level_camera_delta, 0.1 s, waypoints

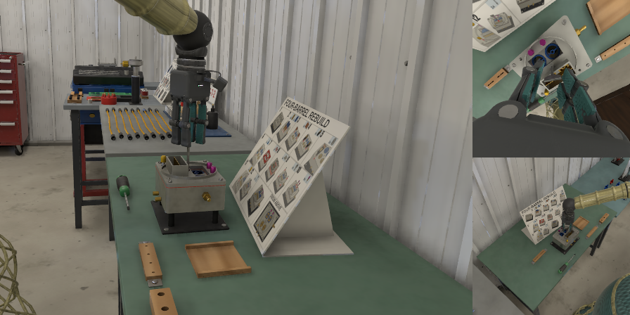R -96 221 1005, -1 100 -1, -59 -1 -81, 36. Base. Camera 413, 1 26 97, 100 -6 0

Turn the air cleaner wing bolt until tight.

R501501499501403501500 B500500500
